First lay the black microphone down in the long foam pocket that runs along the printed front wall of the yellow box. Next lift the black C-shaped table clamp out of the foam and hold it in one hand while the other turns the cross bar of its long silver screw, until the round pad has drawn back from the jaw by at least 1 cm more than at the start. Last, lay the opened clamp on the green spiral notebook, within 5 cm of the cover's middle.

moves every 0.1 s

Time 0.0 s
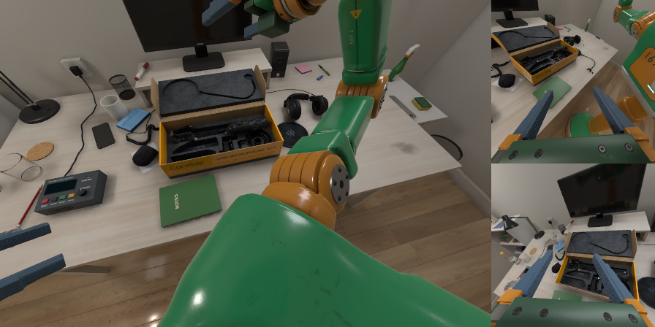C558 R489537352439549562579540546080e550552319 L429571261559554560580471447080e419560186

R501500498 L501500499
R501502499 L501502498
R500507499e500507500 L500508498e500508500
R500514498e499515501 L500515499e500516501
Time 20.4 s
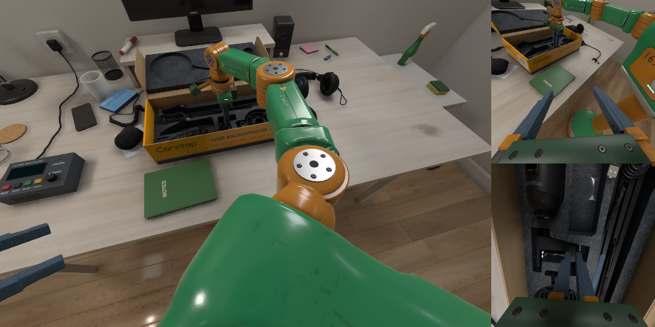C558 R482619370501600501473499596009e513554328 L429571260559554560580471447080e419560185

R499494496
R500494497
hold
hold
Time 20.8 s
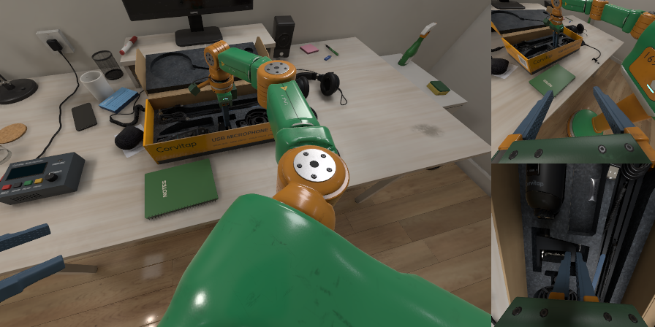C558 R482619369500600501473499596009e514553328 L429571260559554560580471447080e420560185

R501496497
R501496497500500500500
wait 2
R501498497
R501499497
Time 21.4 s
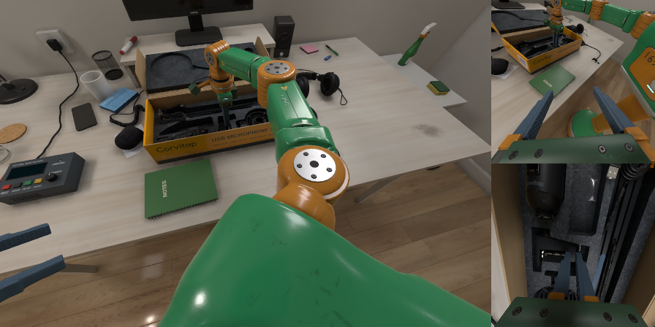C558 R482619369500600501473499596009e514554328 L429571260559554560580471447080e420560185

R500500497500499500500
R500500497
R499500497500498500500
R499501497500497500500
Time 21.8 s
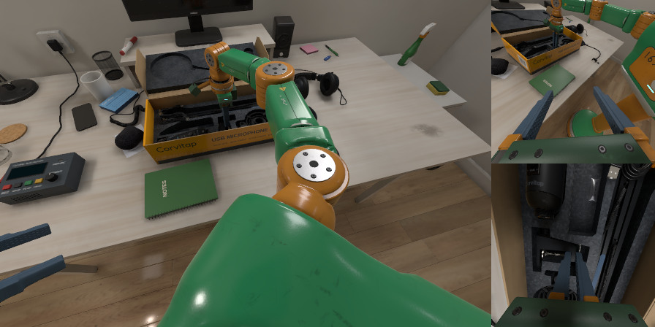C558 R482619370500600501472499596009e513554329 L429571261559554560580471447080e420560185

R498501497500497500500
hold
R498501497500498500500
R498500496
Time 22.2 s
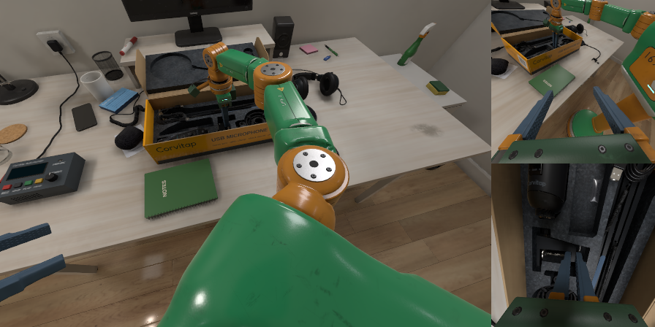C558 R481620370501600502470499595009e512554329 L429571261559554560580471447080e419560186

R499500496500500501500
hold
R499499497499501501500
R500498497499502501500
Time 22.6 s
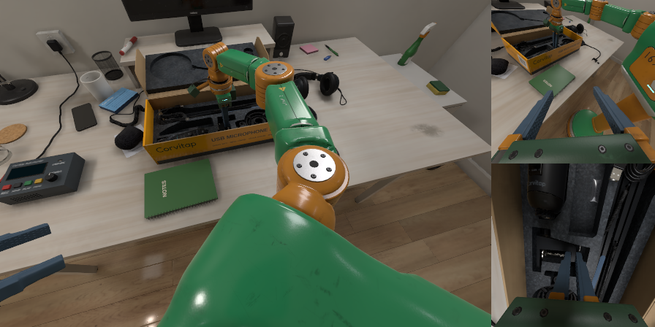C558 R481620370501600501471499596009e512554329 L429571261559554560580471447080e419560185

hold
R499497497
R500497497500501500500
hold
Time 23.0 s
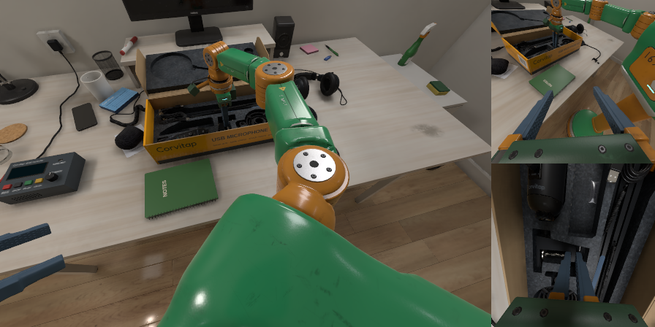C558 R481619370500600501473499596009e513554329 L429571261559554560580471447080e420560186

hold
R501497498
R501495498
R501494497
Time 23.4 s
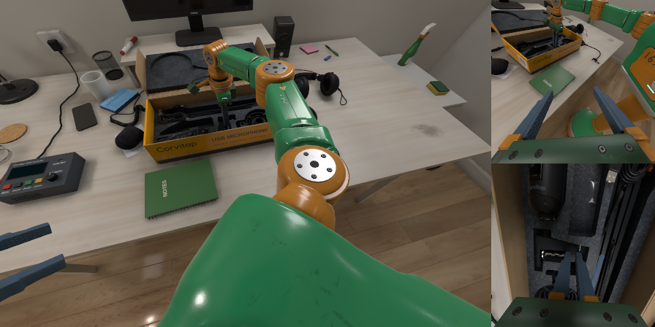C558 R481618370500600501473499596009e513553329 L429571261559554560580471447080e420560186

R501493498
R501490498
R501487498
R501484498
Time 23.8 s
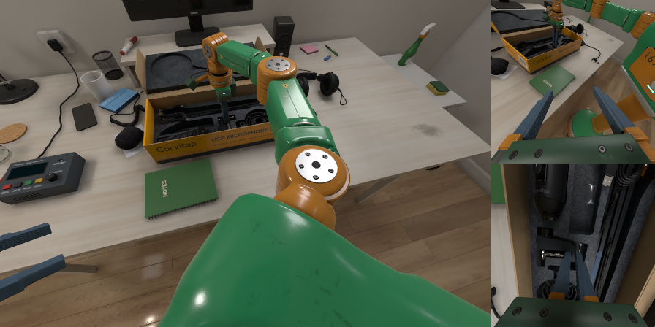C558 R482613370500600501473499596009e514552329 L429571261559554560580471447080e420560186

R500482498
R501478498
R499474497
R489472493
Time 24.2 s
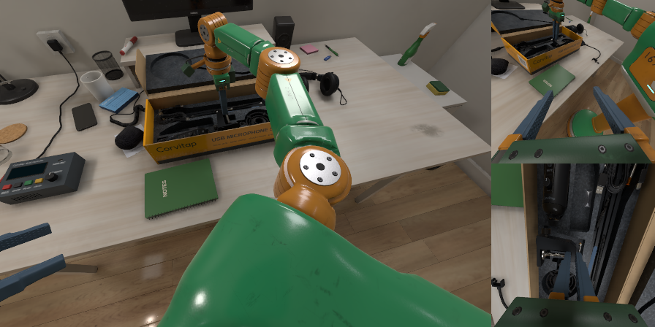C558 R481603369500600501473499596009e513548329 L429571261559554560580471447080e420560186

R479471488 L501500500501500501497
R474474482501503501500 L501501508503499502500
R473478477502507503500 L502503518505499505492
R474484470503513505500e507493500 L504506529507498508500
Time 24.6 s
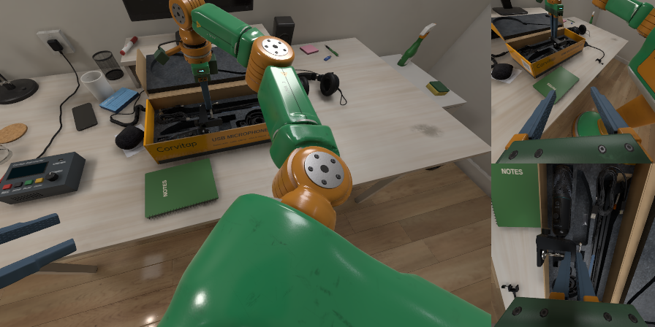C558 R469593361498600504481495598009e510544328 L430573267555554563582478447069e420561188

R473488462503518507500 L506507539510497510493
R474492456503521509500 L506507543511496511500
R473494454503523510500 L504507543511496512493
R473494454503524510500 L504507542512496512500
